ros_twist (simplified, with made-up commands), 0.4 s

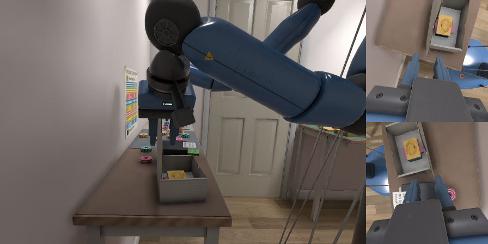R 604 -123 972, -10 51 -85, 99 15 -3, 30. L 549 168 972, 13 -53 -84, -97 -23 0, 30. Base. Camera 485 569 1077, 6 -98 -17, -100 -6 4

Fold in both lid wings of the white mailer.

right_twist: {linear: {x: 0.030, y: -0.010, z: 0.002}, angular: {x: 0.06, y: -0.03, z: 0.15}}
right_gripper: {position: 0.030}
left_twist: {linear: {x: 0.000, y: 0.000, z: 0.000}, angular: {x: 0.00, y: 0.00, z: 0.00}}
left_gripper: {position: 0.030}
cmd_vel: {linear: {x: 0.000, y: 0.000}, angular: {z: 0.000}}
